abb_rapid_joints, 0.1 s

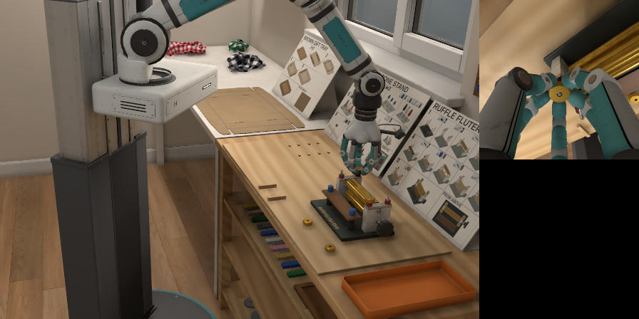R joints -26 52 89 0 38 169, 587 260 123, 0 0 -100, -79 -61 0, 22, tips 0 -18 147, 18 -6 147, 11 16 147, -11 16 147, -18 -6 147. Torso joints 767. Base. Camera 838 -1255 792, -35 85 -40, 92 39 3
MoveAbsJ [-26.3,52.2,89.4,-0.4,38.1,168.8], vmax, fine, tool0;
g_MoveTo 22.0;
Set_thumb [0.0,-18.0,146.8];
Set_index [17.7,-5.7,147.4];
Set_middle [11.1,15.9,146.8];
Set_ring [-11.4,15.9,146.5];
Set_little [-17.9,-5.9,146.8];
Set_torso [766.5];
Set_base [0.0,0.0,0.0];

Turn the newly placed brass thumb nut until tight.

MoveAbsJ [-26.3,51.9,89.5,-0.4,38.3,157.3], vmax, fine, tool0;
g_MoveTo 22.2;
Set_thumb [0.0,-17.8,146.6];
Set_index [17.9,-5.3,146.8];
Set_middle [10.7,16.4,146.4];
Set_ring [-12.1,15.5,146.1];
Set_little [-18.3,-5.7,146.4];
Set_base [0.1,-0.1,0.0];
